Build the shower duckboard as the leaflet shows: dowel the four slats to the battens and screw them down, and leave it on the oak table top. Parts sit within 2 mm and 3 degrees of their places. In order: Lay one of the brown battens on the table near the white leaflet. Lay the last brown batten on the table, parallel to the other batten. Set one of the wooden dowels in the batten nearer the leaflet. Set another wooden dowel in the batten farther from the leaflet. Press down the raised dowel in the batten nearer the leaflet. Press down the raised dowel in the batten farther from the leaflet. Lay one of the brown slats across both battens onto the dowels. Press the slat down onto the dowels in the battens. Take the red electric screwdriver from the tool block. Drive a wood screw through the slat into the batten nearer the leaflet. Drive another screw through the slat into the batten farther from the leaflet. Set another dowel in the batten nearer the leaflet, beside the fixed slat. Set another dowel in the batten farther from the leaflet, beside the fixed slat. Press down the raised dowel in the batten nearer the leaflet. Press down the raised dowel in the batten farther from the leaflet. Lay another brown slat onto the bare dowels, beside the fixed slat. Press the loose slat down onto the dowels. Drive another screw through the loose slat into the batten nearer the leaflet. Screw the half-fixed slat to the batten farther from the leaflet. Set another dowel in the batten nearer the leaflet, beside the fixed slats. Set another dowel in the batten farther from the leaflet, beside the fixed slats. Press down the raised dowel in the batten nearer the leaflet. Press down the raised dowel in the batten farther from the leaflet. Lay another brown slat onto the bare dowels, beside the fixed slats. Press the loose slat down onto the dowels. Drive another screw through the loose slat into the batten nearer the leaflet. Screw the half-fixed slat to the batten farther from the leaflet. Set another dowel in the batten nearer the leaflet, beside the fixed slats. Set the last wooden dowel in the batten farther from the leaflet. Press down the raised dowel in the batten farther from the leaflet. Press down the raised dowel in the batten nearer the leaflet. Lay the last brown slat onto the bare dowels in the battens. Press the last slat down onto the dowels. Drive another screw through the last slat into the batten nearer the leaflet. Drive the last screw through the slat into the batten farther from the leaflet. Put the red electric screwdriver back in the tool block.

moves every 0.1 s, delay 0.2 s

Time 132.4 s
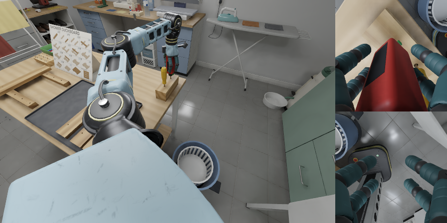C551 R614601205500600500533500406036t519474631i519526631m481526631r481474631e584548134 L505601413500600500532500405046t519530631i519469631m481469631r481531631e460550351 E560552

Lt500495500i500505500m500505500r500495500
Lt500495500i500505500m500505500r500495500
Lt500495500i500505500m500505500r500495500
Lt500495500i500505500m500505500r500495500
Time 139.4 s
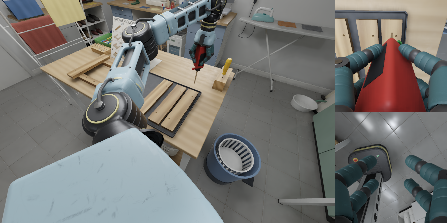C551 R614601205500600500533500406036t519474631i519526631m481526631r481474631e583548134 L539579393497600500585503448017t519516629i519483630m481482630r481518630e479543353 E560552

Li502545464m502546463r502454464 B491518500
Li502545464m502546463r502454464 B489522500
Lt498470484i502545464m502546463r502454464 B487527500
Li502545464m502546463r502454464 B486531500
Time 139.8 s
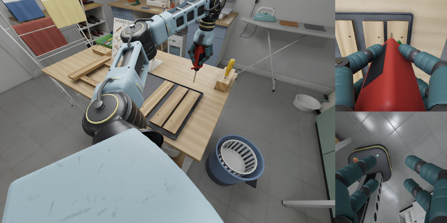C551 R614601204500600500533500406036t519474631i519526631m481526631r481474631e583548133 L539579393497600500586503448017t519516629i519483630m481482630r481518630e478543352 E560552

Li502545464m502546463r502454464 B484534500
Li502545464m502546463r502454464 B482537500
Li502545464m502546463r502454464 B481541500
Li502545464m502546463r502454464 B479545500
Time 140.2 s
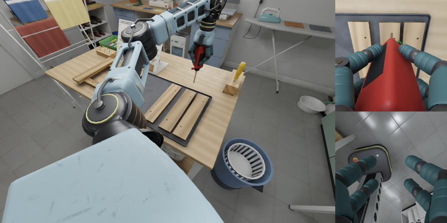C551 R613601205500600500533500406036t519474631i519526631m481526631r481474631e585548133 L539579393497600500585503448017t519516630i519483630m481482630r481518630e479543351 E560552

Li502545464m502546463r502454464 B477549500
Li502545464m502546463r502454464 B476552501
Li502545464m502546463r502454464 B475554501
Li502545464m502546463r502454464 B474556500
